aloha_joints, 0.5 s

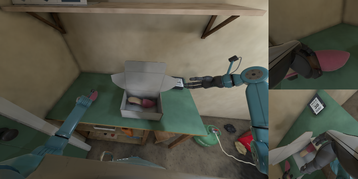R joints 33 38 -2 92 78 -91 93, 514 -264 1125, 10 98 -20, 45 -22 -86, 86, tips 15 -4 124, 21 98 125, 4 97 125. L joints 10 22 -7 89 -18 -71 108, 491 429 867, 47 -3 -88, -7 -100 0, 47, tips 15 -16 124, 22 -84 126, 4 -72 125. Torso joints 420. Base. Head 6 48. Camera 114 8 1476, 67 7 -74, 10 -99 0
[0.166, 0.385, -0.120, 1.551, -0.310, -1.244, 1.879, 0.49, 0.015, -0.016, 0.124, 0.022, -0.084, 0.126, 0.004, -0.072, 0.125, 0.570, 0.662, -0.027, 1.606, 1.364, -1.583, 1.630, 0.90, 0.015, -0.004, 0.124, 0.021, 0.098, 0.125, 0.004, 0.097, 0.125, 0.420, 0.000, 0.000, 0.000, 0.105, 0.837]

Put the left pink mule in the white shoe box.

[0.109, 0.476, -0.186, 1.930, -0.128, -1.370, 1.646, 0.31, 0.017, -0.028, 0.123, 0.021, -0.075, 0.125, 0.004, -0.070, 0.125, 0.595, 0.656, -0.046, 1.585, 1.361, -1.601, 1.661, 0.90, 0.015, -0.004, 0.125, 0.021, 0.098, 0.126, 0.004, 0.097, 0.125, 0.421, 0.000, 0.000, 0.000, 0.107, 0.838]
